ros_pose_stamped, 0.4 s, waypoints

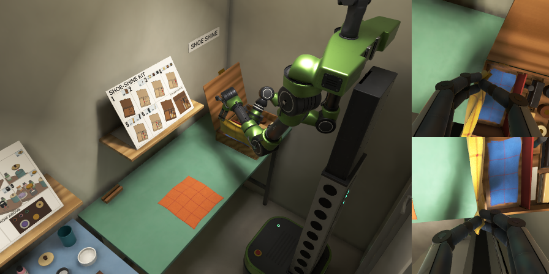R 404 -33 1057, 11 0 -99, 1 -100 0, 0, tips 0 -5 141, 12 6 144, -12 6 144. L 599 -31 1056, 27 6 -96, 20 -98 0, 0, tips 0 5 142, 12 -6 144, -12 -6 144. Base. Camera -288 1229 2240, 47 -59 -66, -78 -63 0
right_pose: {position: {x: 0.4040, y: -0.0334, z: 1.0571}, orientation: {x: -0.999, y: -0.007, z: -0.054, w: 0.002}}
right_gripper: {position: 0.0000}
right_thumb: {thumb_x: 0.0000, thumb_y: -0.0054, thumb_z: 0.1414}
right_index: {index_x: 0.0115, index_y: 0.0062, index_z: 0.1443}
right_middle: {middle_x: -0.0115, middle_y: 0.0063, middle_z: 0.1437}
left_pose: {position: {x: 0.5992, y: -0.0307, z: 1.0560}, orientation: {x: -0.985, y: -0.099, z: -0.140, w: 0.016}}
left_gripper: {position: 0.0000}
left_thumb: {thumb_x: 0.0000, thumb_y: 0.0051, thumb_z: 0.1416}
left_index: {index_x: 0.0115, index_y: -0.0055, index_z: 0.1441}
left_middle: {middle_x: -0.0115, middle_y: -0.0060, middle_z: 0.1438}
base: {forward: 0.0000, left: 0.0000, turn_left: 0.000}

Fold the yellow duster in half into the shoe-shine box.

right_pose: {position: {x: 0.4074, y: -0.0718, z: 1.0454}, orientation: {x: -1.000, y: -0.008, z: -0.028, w: 0.000}}
right_thumb: {thumb_x: 0.0000, thumb_y: 0.0110, thumb_z: 0.1319}
right_index: {index_x: 0.0115, index_y: -0.0076, index_z: 0.1376}
right_middle: {middle_x: -0.0115, middle_y: -0.0073, middle_z: 0.1371}
left_pose: {position: {x: 0.6050, y: -0.0689, z: 1.0447}, orientation: {x: -0.984, y: -0.108, z: -0.144, w: 0.016}}
left_thumb: {thumb_x: 0.0000, thumb_y: -0.0110, thumb_z: 0.1323}
left_index: {index_x: 0.0115, index_y: 0.0078, index_z: 0.1377}
left_middle: {middle_x: -0.0115, middle_y: 0.0078, middle_z: 0.1370}
base: {forward: 0.0000, left: -0.0005, turn_left: 0.000}
